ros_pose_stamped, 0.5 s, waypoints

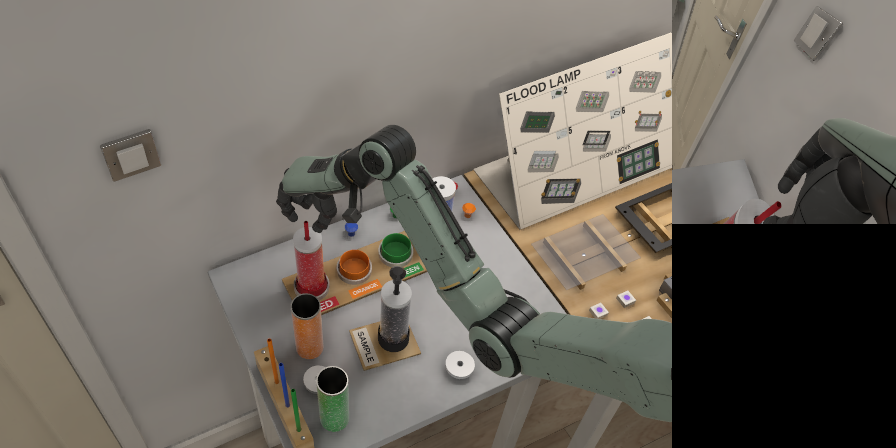R 660 392 225, 5 8 -100, 60 79 10, 16, tips 20 32 149, 20 81 150, 8 53 89, -13 48 80. Camera -217 495 1339, 60 -11 -79, -21 -98 -2
pose: {position: {x: 0.6598, y: 0.3921, z: 0.2254}, orientation: {x: 0.318, y: 0.947, z: 0.046, w: 0.011}}
gripper: {position: 0.0159}
thumb: {thumb_x: 0.0197, thumb_y: 0.0316, thumb_z: 0.1489}
index: {index_x: 0.0204, index_y: 0.0806, index_z: 0.1499}
middle: {middle_x: 0.0083, middle_y: 0.0526, middle_z: 0.0892}
ring: {ring_x: -0.0133, ring_y: 0.0482, ring_z: 0.0796}

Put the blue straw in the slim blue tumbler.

pose: {position: {x: 0.5119, y: 0.4426, z: 0.2535}, orientation: {x: 0.317, y: 0.947, z: 0.046, w: 0.011}}
gripper: {position: 0.0158}
thumb: {thumb_x: 0.0196, thumb_y: 0.0317, thumb_z: 0.1489}
index: {index_x: 0.0204, index_y: 0.0805, index_z: 0.1499}
middle: {middle_x: 0.0083, middle_y: 0.0527, middle_z: 0.0895}
ring: {ring_x: -0.0133, ring_y: 0.0482, ring_z: 0.0794}
